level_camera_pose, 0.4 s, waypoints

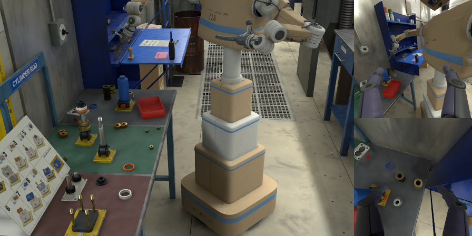R -390 768 2314, -53 84 -8, -16 0 99, 109, tips 0 -63 146, 0 62 147. L 234 529 1834, -44 7 89, 90 6 44, 126, tips 0 75 146, 0 -74 147. Base. Camera 1013, -1 46 89, 100 3 0
R402692829447584492484500599109t500500500i500500500 L559632709456507589590506544126t500500500i500500500 B500500500

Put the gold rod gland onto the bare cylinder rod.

R395715833447584492484500599083t500510500i500482500
